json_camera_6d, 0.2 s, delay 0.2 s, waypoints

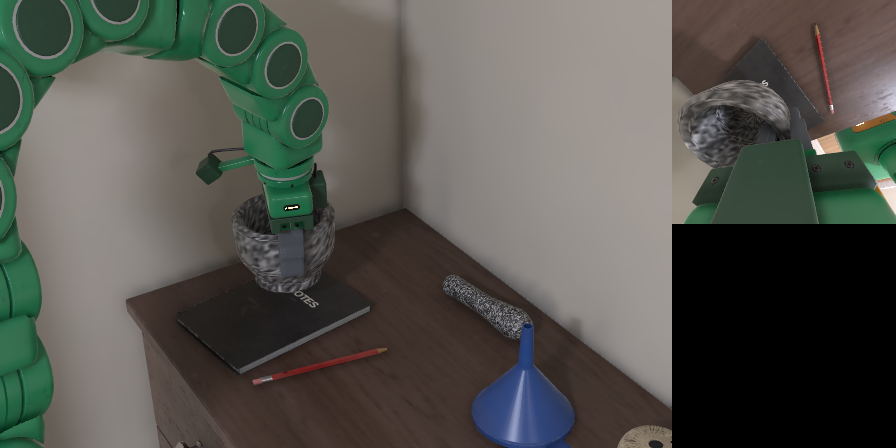R -55 43 1369, 3 82 57, 17 56 -81, 20. Camera 841, -4 -86 -51
{"arm": {"position": [-0.055, 0.043, 1.369], "rotation": [0.985, -0.122, 0.125, 0.172, 0.556, -0.813], "gripper": 0.020}}

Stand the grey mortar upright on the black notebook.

{"arm": {"position": [-0.072, 0.057, 1.359], "rotation": [0.985, -0.119, 0.128, 0.174, 0.573, -0.801], "gripper": 0.000}}
